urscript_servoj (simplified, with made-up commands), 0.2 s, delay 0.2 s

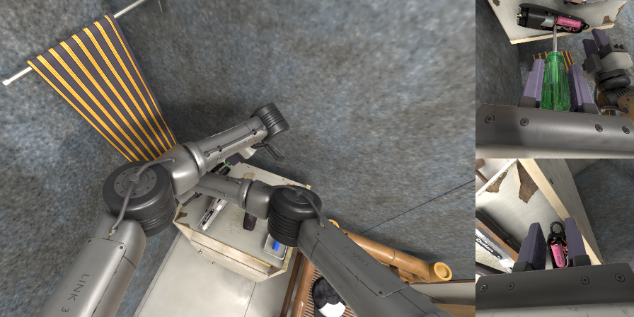R joints 55 -8 -78 53 52 -82 116, 522 114 48, 0 0 -100, 82 57 0, 26. L joints 75 -13 -96 49 63 -103 108, 571 -64 178, 8 49 -87, -72 64 29, 28. Torso joints 535. Base. Head -10 60. Camera 226 -12 768, 49 -9 -87, -17 -98 0
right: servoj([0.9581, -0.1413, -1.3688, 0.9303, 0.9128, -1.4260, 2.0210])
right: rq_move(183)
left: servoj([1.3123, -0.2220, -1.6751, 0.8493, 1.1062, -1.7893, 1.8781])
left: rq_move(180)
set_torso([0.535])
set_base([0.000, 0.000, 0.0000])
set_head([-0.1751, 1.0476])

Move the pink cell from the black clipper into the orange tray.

right: servoj([0.9499, -0.1499, -1.3684, 0.8988, 0.9072, -1.4074, 2.0128])
right: rq_move(254)
left: servoj([1.3052, -0.2315, -1.6813, 0.8341, 1.1002, -1.7871, 1.8762])
left: rq_move(255)
set_base([0.000, 0.000, -0.0001])
